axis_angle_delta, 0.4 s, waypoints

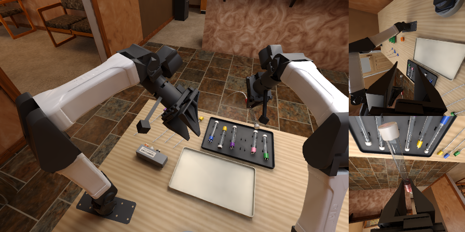R 510 -147 973, 48 16 -86, -27 96 3, 17. L 215 50 1082, -16 -79 -60, 18 57 -80, 45. Camera -81 20 1448, 68 18 -71, 25 -97 0

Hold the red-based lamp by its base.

right position: -0.7 -1.2 -5.0; rotation: -0.18 0.38 -0.91 14.7; gripper: 1.2
left position: 0.0 0.0 0.0; rotation: -0.37 -0.52 0.77 0.5
